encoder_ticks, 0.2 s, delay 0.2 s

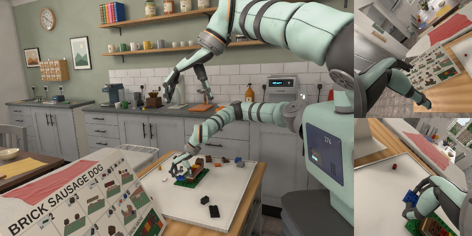R joints 66 74 -64 113 76 -75 105, 528 -246 916, -4 23 -97, 95 -28 -11, 17, tips 14 19 91, 14 59 91, 5 38 54. L joints 138 61 -83 92 134 -108 96, 486 107 1300, 0 0 -100, -100 0 0, 81, tips 13 10 103, 18 -89 104, 3 -90 105. Torso joints 234. Base. Camera 494 699 1385, 4 -97 -22, -100 -3 -6
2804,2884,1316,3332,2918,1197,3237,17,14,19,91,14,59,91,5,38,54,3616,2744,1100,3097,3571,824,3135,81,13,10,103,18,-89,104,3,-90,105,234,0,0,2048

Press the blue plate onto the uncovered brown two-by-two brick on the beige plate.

2741,3045,1343,3408,2941,1257,3264,2,14,21,89,14,54,90,5,38,54,3615,2743,1100,3096,3570,824,3134,81,13,10,103,18,-89,104,3,-90,105,234,0,0,2048
